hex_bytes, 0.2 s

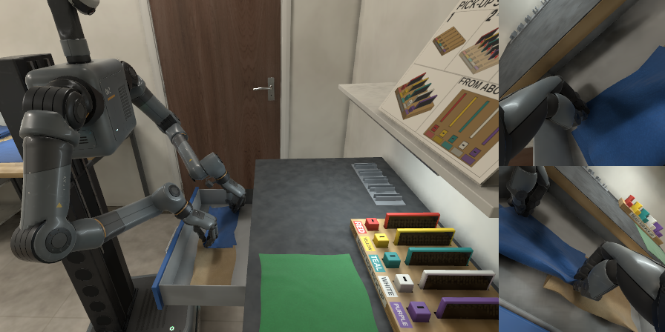R -177 661 756, 1 100 0, 100 -1 -5, 0, tips 17 33 123, 24 48 124, 6 50 125, -13 48 121. L -95 677 950, -15 99 1, -99 -15 4, 0, tips 15 -43 122, 24 -49 124, 6 -49 124, -13 -47 121. Base. Camera 1379, -2 45 89, 100 5 0

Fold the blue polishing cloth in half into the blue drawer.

8017D9800800800800FFF7DA6C988981A93C86E8008E68397ED8AB8117FF8077D381481A804FE6800800800800800800800800800800800800800800800
